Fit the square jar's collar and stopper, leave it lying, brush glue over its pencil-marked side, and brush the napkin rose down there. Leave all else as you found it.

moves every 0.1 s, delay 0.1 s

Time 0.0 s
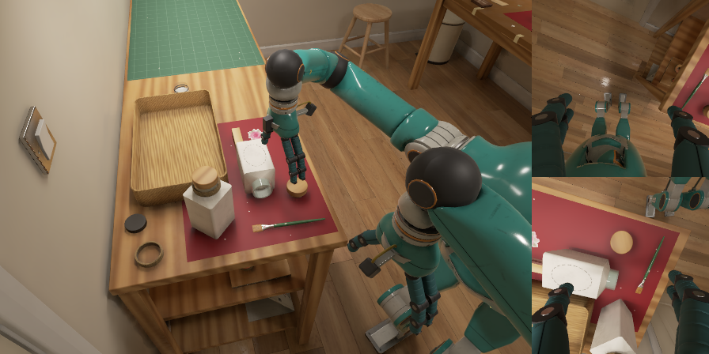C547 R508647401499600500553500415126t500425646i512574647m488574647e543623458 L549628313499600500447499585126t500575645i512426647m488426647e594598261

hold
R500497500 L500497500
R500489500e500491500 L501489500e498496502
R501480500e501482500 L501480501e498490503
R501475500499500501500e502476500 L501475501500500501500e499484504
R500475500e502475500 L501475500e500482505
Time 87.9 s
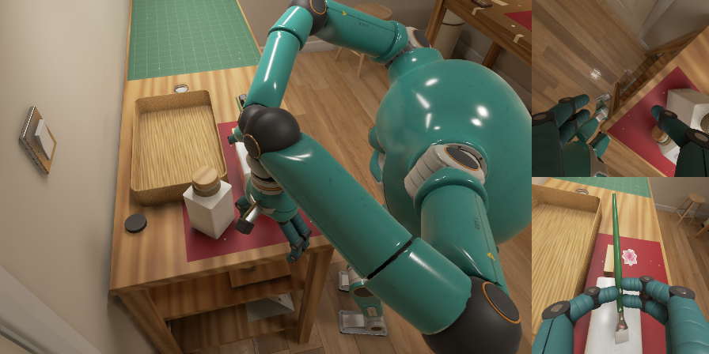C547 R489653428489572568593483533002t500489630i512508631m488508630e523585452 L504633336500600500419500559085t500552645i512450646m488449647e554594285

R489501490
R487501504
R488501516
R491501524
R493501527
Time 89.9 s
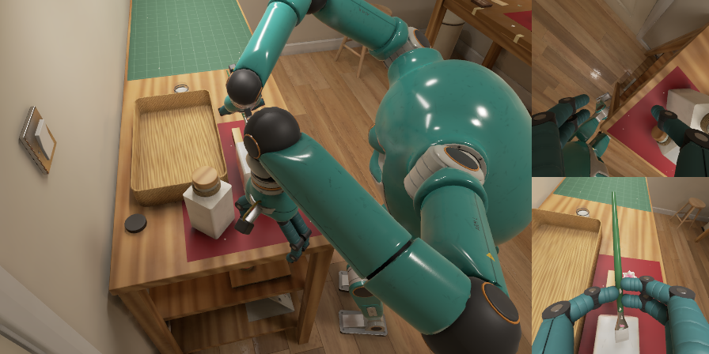C547 R482643445489572568593483533002t500489630i512508631m488508630e524577466 L504633336500600500419500559085t500552645i512450646m488449647e554594285

R502502489
R503505478501500501500
R503508470502500501500
R503509468502500501500t500516487m500489494
R504509467502500501500
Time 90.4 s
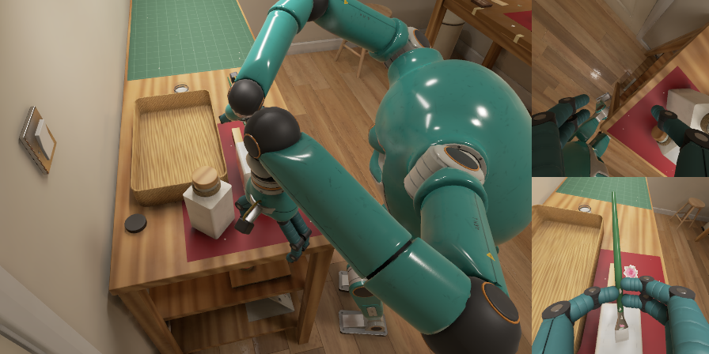C547 R483645437488571569593483533002t500489630i512508631m488508630e523580459 L504633336500600500419500559085t500552645i512450646m488449647e554594286

R504509468502500501500
R503511475e506509471
R502512483e507504477
R501511492e504503487
R500510497
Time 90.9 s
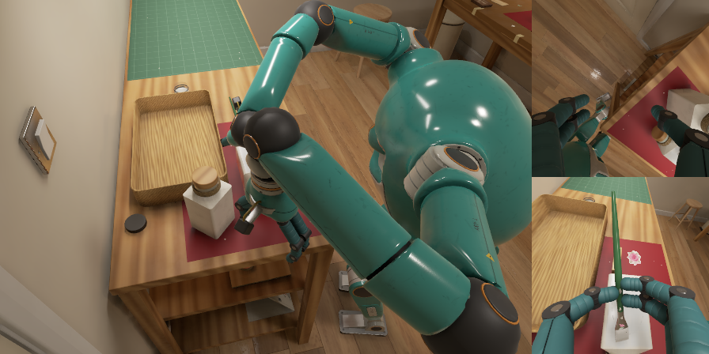C547 R485650422488569571593483532002t500489630i512508631m488508630e526586443 L504633336500600500419500559085t500552645i512450646m488449647e554595286

R500507500
R500503501
R499502506
R497501512
R496500516
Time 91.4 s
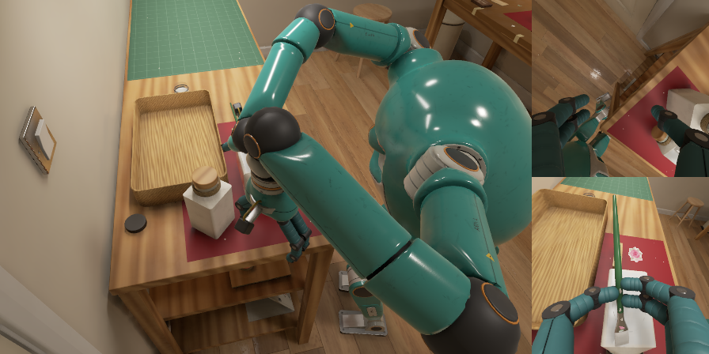C547 R485653422488570571593483533002t500489630i512509631m488508630e525587443 L504633336500600500419500559085t500552645i512450646m488449647e554595285

R496500516
R496498516
R497495515
R499487515
R501480514501500501500
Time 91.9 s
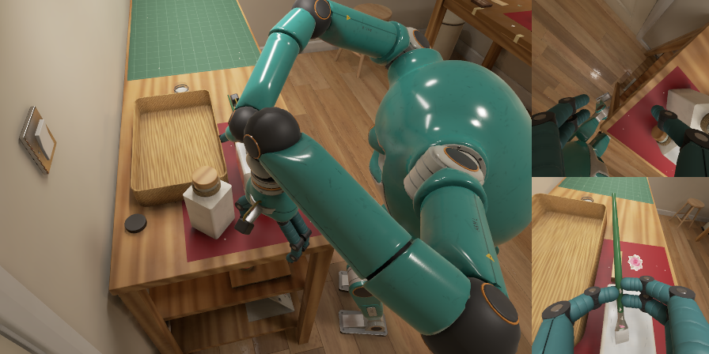C547 R483652431488570571593483533002t500489630i512508631m488508630e524584450 L504633336500600500419500559085t500552645i512450646m488449647e554595285

R503480513
R503484511
R502489507
R501494504
hold
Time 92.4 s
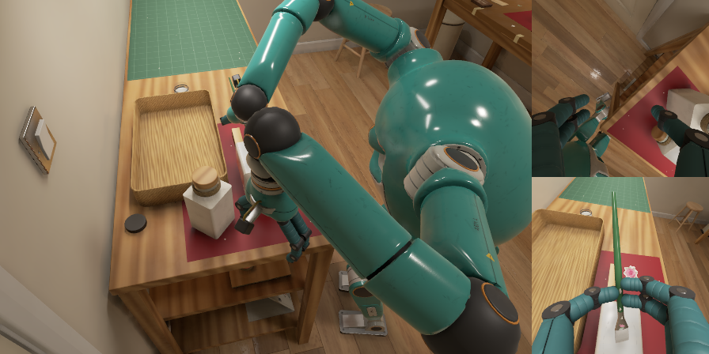C547 R484644437487569571593484533002t500489630i512508631m488508631e526577456 L504633336500600500419500559085t500552645i512450646m488449647e554595285

hold
R500500500
hold
hold
R494493511 Lt500507500i500493500m500493500
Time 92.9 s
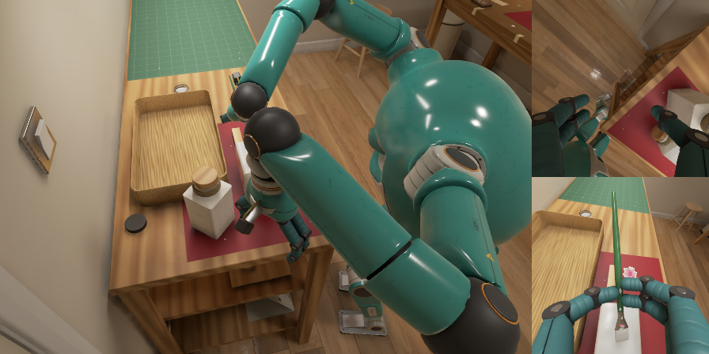C547 R484643437487569571593484533002t500489630i512508631m488508631e526576456 L504633336500600500419500559085t500552645i512450646m488449647e554595285

R487487522 L500500502t500517500i500484500m500484500
R482482532500501499500 L497497515499500499500t500522500i500478500m500482500
R479479538500502499500 L495494530499502498500t500517500e476489514
R477477541 L492492542498503498500t500508500m500491500e466484523
R478476541500501501500 L492492550498503498500e461481531
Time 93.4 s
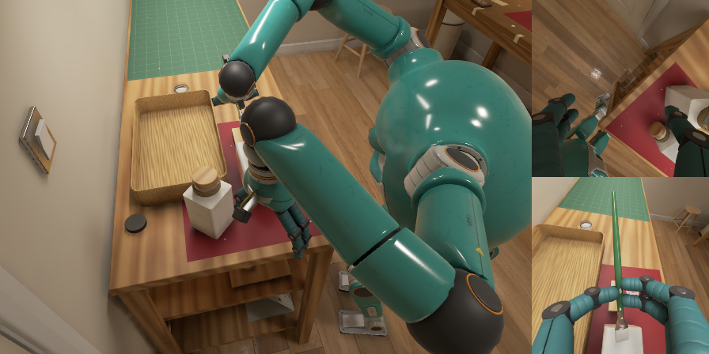C547 R477636450489569572593483531002t500489630i512508631m488508631e526574465 L503631342501600499420502559126t500573645i512428647m488431647e549593288

R479476540500501501500 L492495554498503497500m500497500e460482536
R479475540500501500500 L493498554498503497500
R480475540500501500500 L494501554498503498500
R481474541500502500500 L495504555499502498500
R482473541 L496507554499502498500
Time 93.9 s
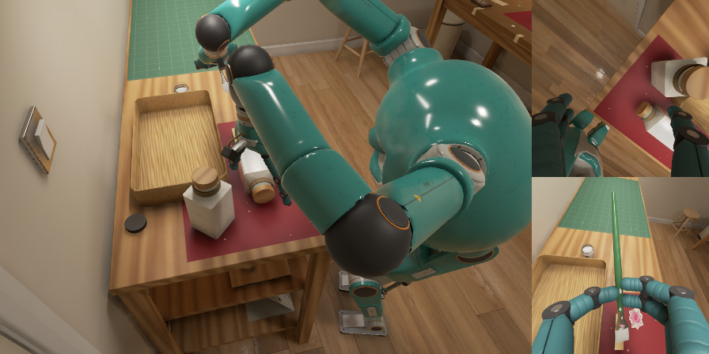C547 R465622472490569571594483529002t500489630i512508631m488508631e527571477 L498629370506600495423508564126t500575646i512426646m488426647e528584308

R483473540500501500500 L496510553498503498500e474494547
R484472540501501501500 L497513553e477496548
R486472539501501501500 L498514553499502499500e480498549
R489476533500501500500 L499516552499502499500
R492483525500501500500 L499517552499503499500
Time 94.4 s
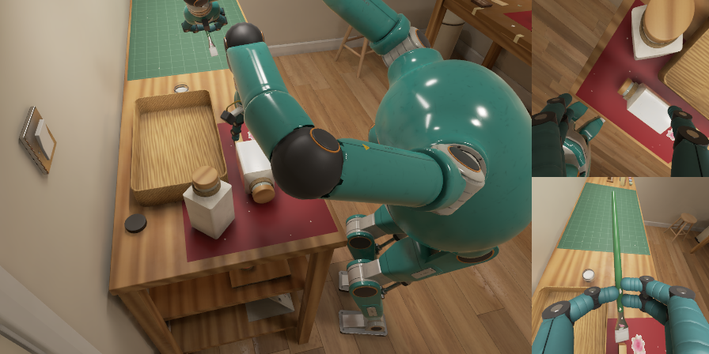C547 R456607493492569572595484526002t500489630i512508631m488508631e528571483 L496635399510599491426513567126t500575646i512426646m488426647e513582333

R495491513 L499518551499502499500
L500519551499502499500
L501521550499502499500
L501521550499502499500
L501523549499502499500
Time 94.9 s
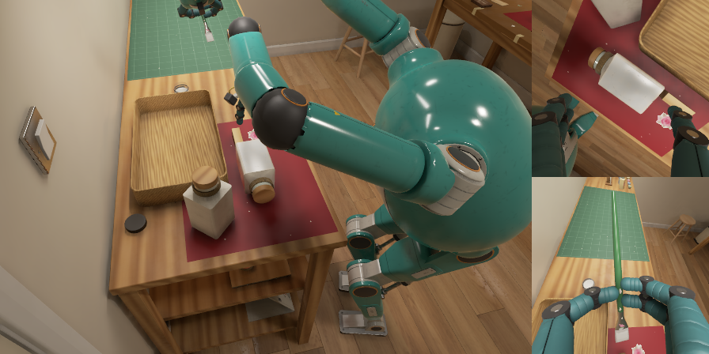C547 R454603500493569572595483526002t500489630i512508631m488508631e527572483 L496645426512598488430517569126t500575646i512426646m488426647e507587362

L501524549499502499500e507515552
L502524548499502500500
L502523548499502500500
L502524547
L501523546500502500500
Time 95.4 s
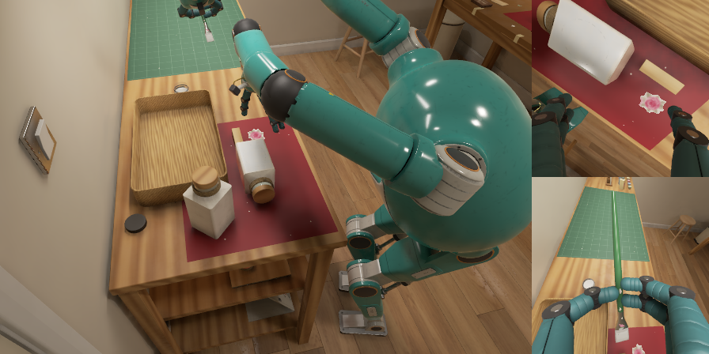C547 R454603500493569572595483526002t500489630i512508631m488508631e527572483 L496657453515598484433521571126t500575646i512426646m488426647e510597391

L501519538500502500500
L501514528
L501508518
L500504508500500500500
L499501502
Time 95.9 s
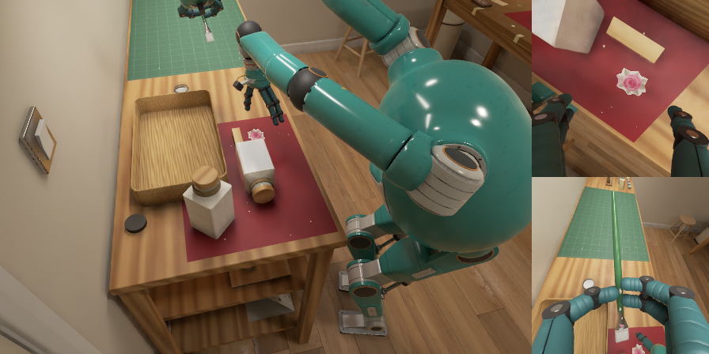C547 R454603500493569572595483526002t500489630i512508631m488508631e527572483 L497666471516597483434523572126t500575646i512426646m488426647e525610415

hold
hold
Lt500504497i500488494
Lt500494502i500484492
Lt500478507i500484491
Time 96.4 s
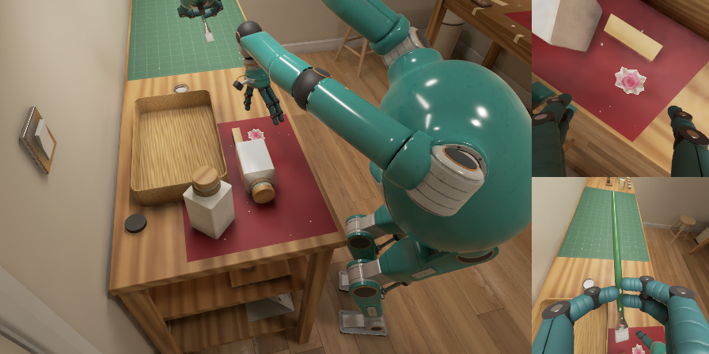C547 R454603500493569572595483526002t500489630i512508631m488508631e527572483 L497667471516597483434523572126t500576645i512424645m488426647e526611417

Li500485490
Lt500478506i500486490
Lt500477504
Lt500477502i500493494
Lt500477501
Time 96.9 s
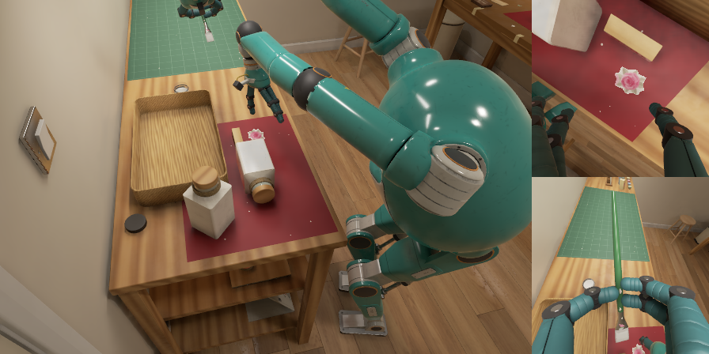C547 R454603500493569572595483526002t500489630i512508631m488508631e527572483 L497667471516597483434523572117t500548654i512400631m488426647e526611417

Lt500481499i500498498
Lt500486499
Lt500491499
Lt500494498
L500501500
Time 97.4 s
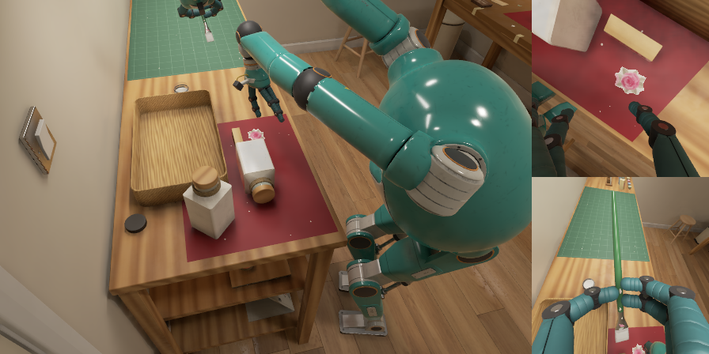C547 R454603500493569572595483526002t500489630i512508631m488508631e527572483 L497667471516597483434523572091t500520654i512397628m488426647e526611417

L498508498t500497498
L496517497t500495498
L495521496t500495498
L496521496t500495497
L496518496t500495497
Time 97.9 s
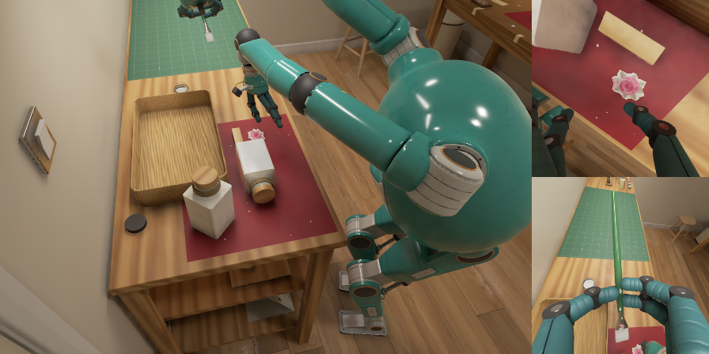C547 R454603500493569572595483526002t500489630i512508631m488508631e527572483 L495673470516597483434523572084t500513650i512397628m488426647e525614416

L497514497t500495497
L498510498t500495497
L498506499t500495497
Lt500496497
L500501500t500496497
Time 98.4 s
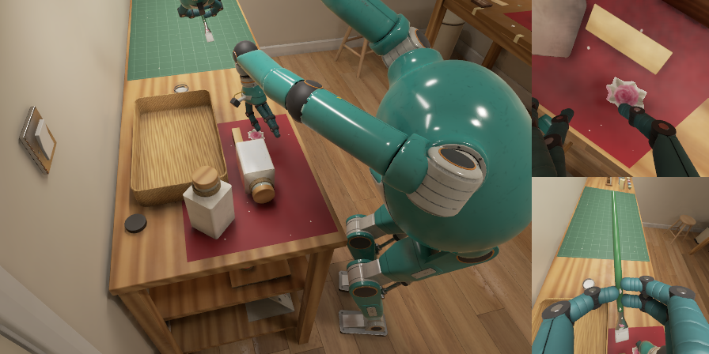C547 R454603500493569572595483526002t500489630i512508631m488508631e527572483 L494679469516597483434523572076t500505646i512397628m488426647e523617414

Lt500496496
Lt500496496
Lt500496496
Lt500497497
hold
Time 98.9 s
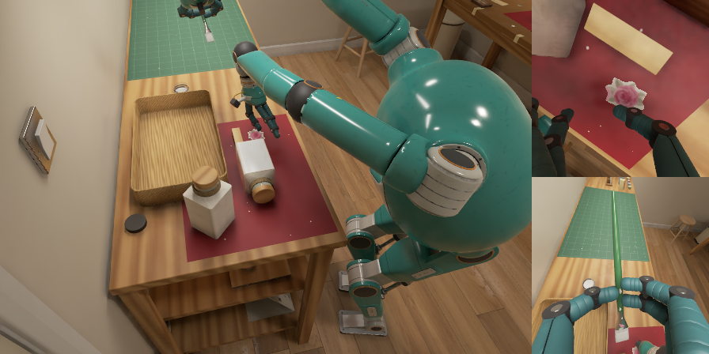C547 R454603500493569572595483526002t500489630i512508631m488508631e527572483 L494680469516597483434523572070t500498640i512397628m488426647e523617414

hold
L499506498t500499499
L498511497
L499511498
L500508500
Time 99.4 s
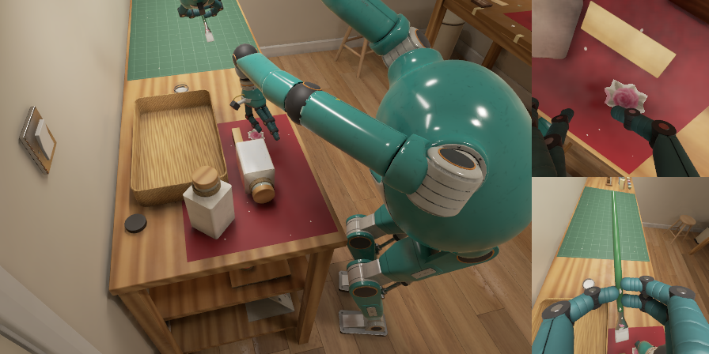C547 R454603500493569572595483526002t500489630i512508631m488508631e527572483 L493682468516597483434523572068t500496638i512397628m488426647e522618414

L500506501
L500506500
L500504500500501500500
hold
hold
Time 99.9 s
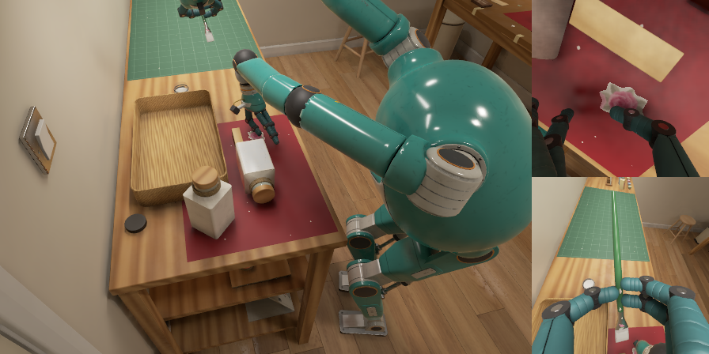C547 R454603500493569572595483526002t500489630i512508631m488508631e527572483 L493685468516597483435523572067t500495637i512397628m488426647e522620414

L500501500
hold
hold
L509501502
L519501504
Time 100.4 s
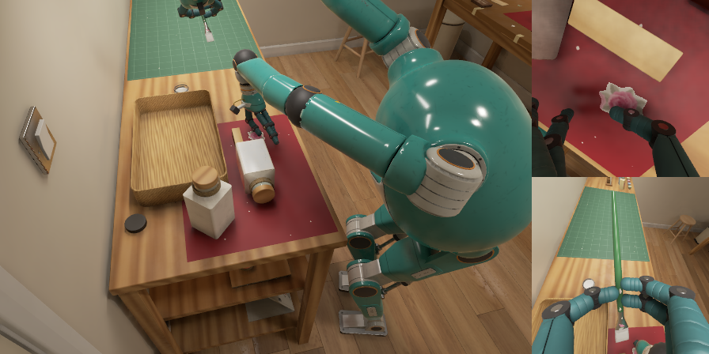C547 R454603500493569572595483526002t500489630i512508631m488508631e527572483 L493685468515597483435523572066t500495636i512397628m488426647e522620414

L523501504
L523502504
L523502504
L524501505
L524501505
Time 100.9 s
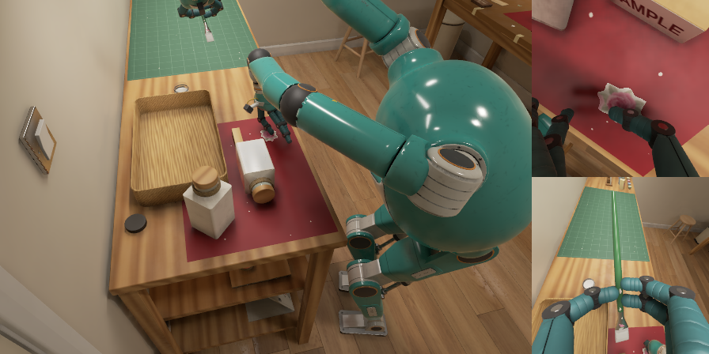C547 R454603500493569572595483526002t500489630i512508631m488508631e527572483 L504685470515597483435523572065t500494636i512397628m488426647e519616410

L523502505
L523502504
L523502504
L522502504502499501500
L520502504504500503500
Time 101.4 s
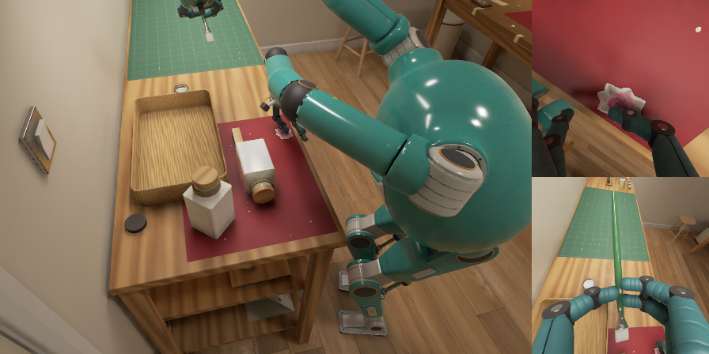C547 R454603500493569572595483526002t500489630i512508631m488508631e527572483 L517685472515597483435523572065t500493635i512397628m488426647e519614410

L515501503508500508500
L510501502512500511500
L508502500514500512500e491476483
L507502500515500512500t500506505
L506502500515500513500t500509506
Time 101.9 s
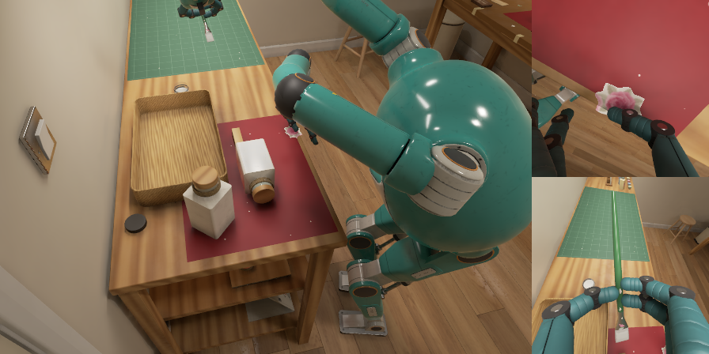C547 R454603500493569572595483526002t500489630i512508631m488508631e527572483 L523685474500600499433501574064t500492634i512397628m488426647e516605404

L504503499515500513500
L503504499515501513500t500509506
L503504500514501512500
L502505501512500510500
L502505501509500508500
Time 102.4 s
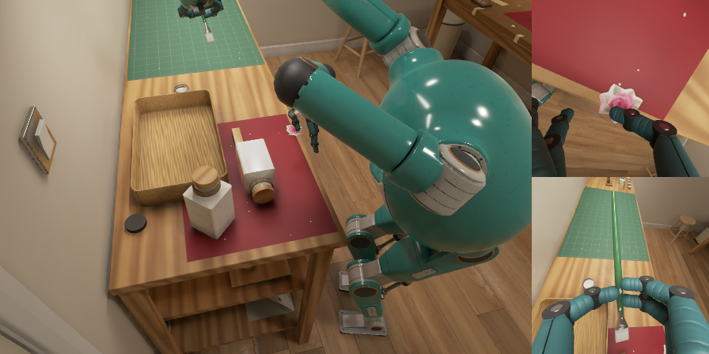C547 R454603500493569572595483526002t500489630i512508631m488508631e527572483 L525684474476594526437465569067t500495635i512397628m488426647e515594399

L501505500505500505500t500504504
L500505501503500503500t500502504
Lt500500503
Lt500498502
Lt500498501
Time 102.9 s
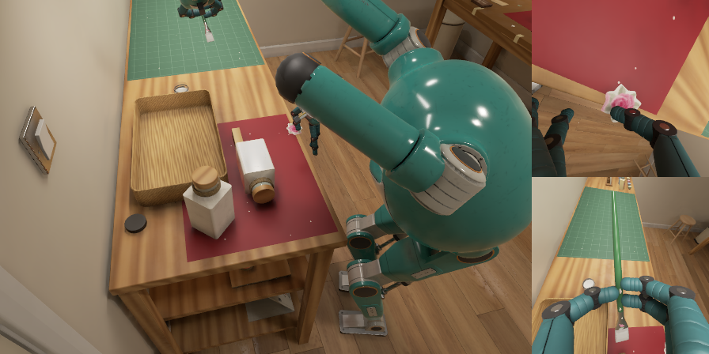C547 R454603500493569572595483526002t500489630i512508631m488508631e527572483 L526684474468588535441453565067t500496637i512397628m488426647e516592398

Lt500498500
Lt500499499
Lt500501499
Lt500502500
hold
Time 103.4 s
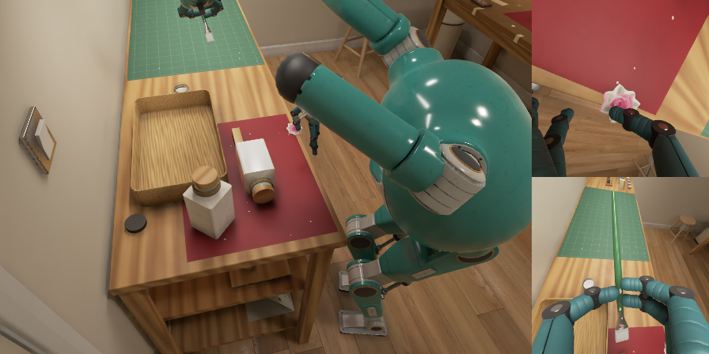C547 R454603500493569572595483526002t500489630i512508631m488508631e527572484 L525684475468588535441453565066t500495636i512397628m488426647e516592399

Lt500502501m500498498
Lt500501502m500504501
Lt500499502m500507502
Lt500498502
Lm500507502
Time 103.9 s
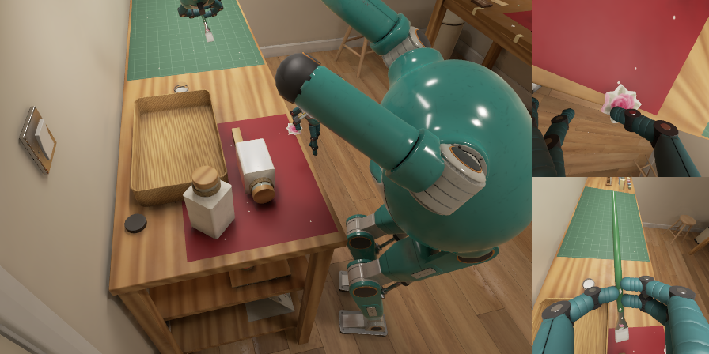C547 R454603500493569572595483526002t500489630i512508631m488508631e527572483 L526684475468588535440453565066t500496635i512397628m488429647e516592399

Lt500498502m500507502
Lt500499502m500507502
Lt500500502m500507501
Lt500502503m500507502
Lt500504503m500507501
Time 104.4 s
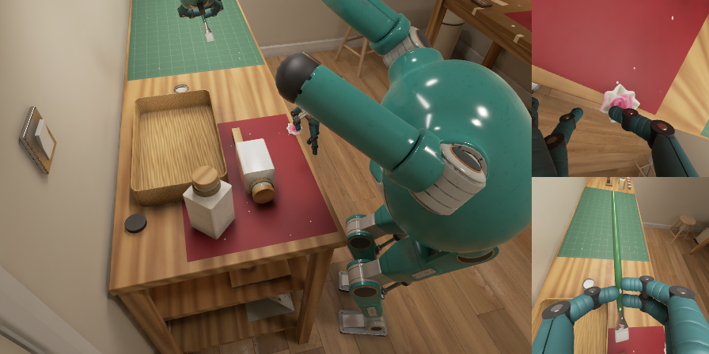C547 R454603500493569572595484526002t500489630i512508631m488508631e527572483 L525684475468588535441453565059t500494637i512397628m488439650e516592398

Lt500506503m500507501
L500507501500500500500t500507503m500507501
Ri500488493m500489492 L500506501t500508504m500507501
Lt500508505m500507500
Lt500505504m500507500
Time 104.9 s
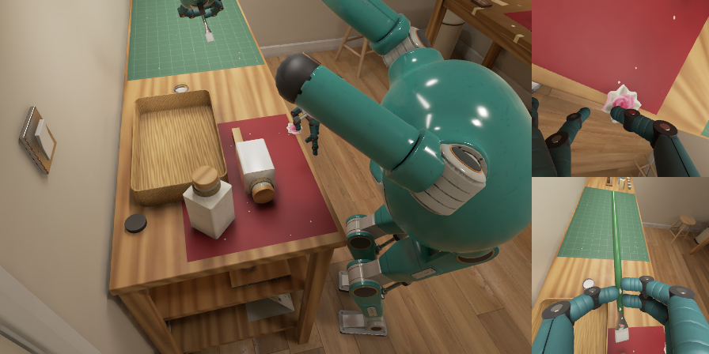C547 R454603500493569572595483526002t500489630i512508631m488508630e527572483 L526684474468588535440453565057t500497637i512397628m488449652e516592398

Lt500501503m500507501
Lt500498501m500507500
L498504501t500498502m500507500
L498503500t500497501m500507500
L498503500m500507500
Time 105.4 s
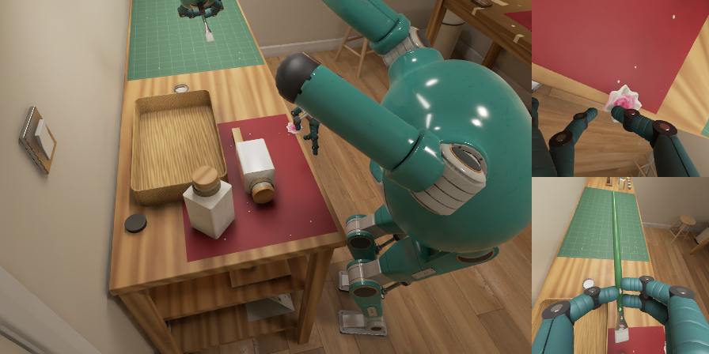C547 R454603500493569572595484526002t500489630i512508631m488508630e527572484 L526684475468588535441453565051t500496638i512397628m488460652e516592398

Lt500499501m500507499
Lt500502502m500507499
Lt500506503m500507499
Lt500507503m500507499
Lt500507503m500507499
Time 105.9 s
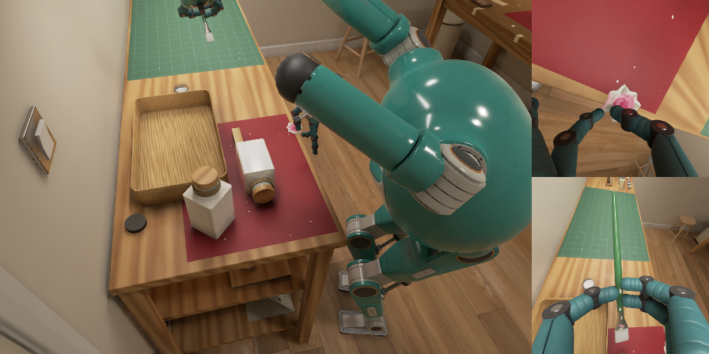C547 R454603500493569572595484526002t500489630i512508631m488508630e527572483 L526683475468588535441453565045t500495639i512397628m488470651e516592398

Lt500507503m500507499
Lt500504502m500507498
L498503500t500501501m500507498
Lt500497500m500507498
Lt500496500m500507498
